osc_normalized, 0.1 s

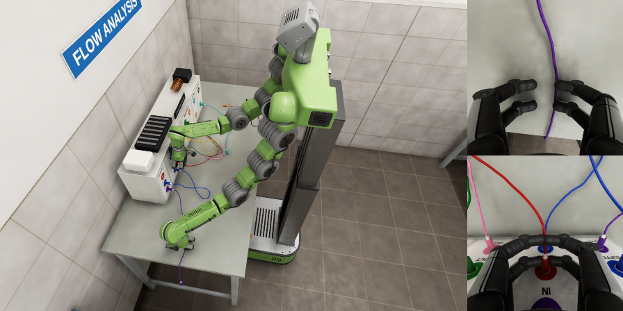R 563 90 115, 9 0 -100, -2 100 0, 0, tips 19 -6 132, 18 4 132, -18 11 131, -18 -11 131. L 450 476 4, 2 -16 -99, -99 -12 0, 24, tips 19 20 130, 18 -19 130, -18 -20 130, -18 20 131. Base. Camera 123 901 1284, 11 -62 -78, -98 -18 0

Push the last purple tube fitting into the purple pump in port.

[0.000, 0.000, 0.000, 0.000, 0.000, 0.000, 1.00, 0.000, 0.000, 0.000, 0.000, 0.000, 0.000, 0.000, 0.000, 0.000, 0.000, 0.000, 0.000, -0.005, -0.002, 0.017, 0.000, 0.000, 0.000, 0.52, 0.000, 0.000, 0.000, 0.000, 0.000, 0.000, 0.000, 0.000, 0.000, 0.000, 0.007, -0.001, 0.000, 0.000, 0.000]
